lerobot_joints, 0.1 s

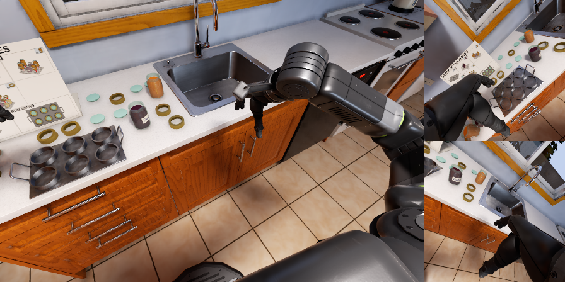R joints 48 61 -34 132 55 -95 52, 401 -258 191, 0 0 -100, 100 0 0, 96, tips 15 -12 123, 23 106 124, 6 106 125, -10 40 66, -21 39 59. L joints 105 67 -86 116 75 -79 50, 459 289 273, 0 0 -100, -100 0 0, 96, tips 15 12 123, 23 -106 124, 6 -106 125, -10 -40 66, -22 -39 60. Torso joints 388. Base. Head -20 50. Camera 64 -26 566, 61 -22 -76, -34 -94 0
{"right_j1.pos": 47.7, "right_j2.pos": 60.6, "right_j3.pos": -34.0, "right_j4.pos": 132.4, "right_j5.pos": 54.8, "right_j6.pos": -94.9, "right_j7.pos": 52.5, "right_grip.pos": 100, "right_thumb_x.pos": 15.1, "right_thumb_y.pos": -12.3, "right_thumb_z.pos": 123.0, "right_index_x.pos": 23.2, "right_index_y.pos": 105.6, "right_index_z.pos": 124.3, "right_middle_x.pos": 6.1, "right_middle_y.pos": 106.4, "right_middle_z.pos": 125.3, "right_ring_x.pos": -10.1, "right_ring_y.pos": 40.3, "right_ring_z.pos": 65.9, "right_little_x.pos": -21.4, "right_little_y.pos": 38.9, "right_little_z.pos": 59.5, "left_j1.pos": 104.7, "left_j2.pos": 67.3, "left_j3.pos": -86.3, "left_j4.pos": 115.7, "left_j5.pos": 74.8, "left_j6.pos": -78.5, "left_j7.pos": 49.7, "left_grip.pos": 100, "left_thumb_x.pos": 15.1, "left_thumb_y.pos": 12.3, "left_thumb_z.pos": 123.0, "left_index_x.pos": 23.2, "left_index_y.pos": -105.5, "left_index_z.pos": 124.3, "left_middle_x.pos": 6.1, "left_middle_y.pos": -106.2, "left_middle_z.pos": 125.3, "left_ring_x.pos": -10.0, "left_ring_y.pos": -40.3, "left_ring_z.pos": 66.1, "left_little_x.pos": -21.6, "left_little_y.pos": -39.4, "left_little_z.pos": 59.6, "t1.pos": 387.6, "forward.pos": 0.0, "left.pos": 0.0, "turn_left.pos": 0.0, "pan.pos": -20.1, "tilt.pos": 49.8}

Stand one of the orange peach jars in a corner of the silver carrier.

{"right_j1.pos": 47.9, "right_j2.pos": 60.3, "right_j3.pos": -34.2, "right_j4.pos": 132.2, "right_j5.pos": 54.7, "right_j6.pos": -95.2, "right_j7.pos": 52.5, "right_grip.pos": 100, "right_thumb_x.pos": 14.9, "right_thumb_y.pos": -12.0, "right_thumb_z.pos": 123.1, "right_index_x.pos": 23.1, "right_index_y.pos": 105.7, "right_index_z.pos": 124.2, "right_middle_x.pos": 6.1, "right_middle_y.pos": 106.4, "right_middle_z.pos": 125.3, "right_ring_x.pos": -10.3, "right_ring_y.pos": 40.4, "right_ring_z.pos": 65.7, "right_little_x.pos": -21.1, "right_little_y.pos": 38.8, "right_little_z.pos": 59.3, "left_j1.pos": 104.6, "left_j2.pos": 67.3, "left_j3.pos": -86.3, "left_j4.pos": 115.5, "left_j5.pos": 74.9, "left_j6.pos": -78.4, "left_j7.pos": 49.5, "left_grip.pos": 100, "left_thumb_x.pos": 15.1, "left_thumb_y.pos": 12.0, "left_thumb_z.pos": 123.1, "left_index_x.pos": 23.1, "left_index_y.pos": -105.7, "left_index_z.pos": 124.2, "left_middle_x.pos": 6.2, "left_middle_y.pos": -106.2, "left_middle_z.pos": 125.3, "left_ring_x.pos": -10.1, "left_ring_y.pos": -40.3, "left_ring_z.pos": 66.0, "left_little_x.pos": -21.4, "left_little_y.pos": -39.3, "left_little_z.pos": 59.5, "t1.pos": 387.6, "forward.pos": 3.1, "left.pos": 3.1, "turn_left.pos": 0.4, "pan.pos": -20.1, "tilt.pos": 49.7}
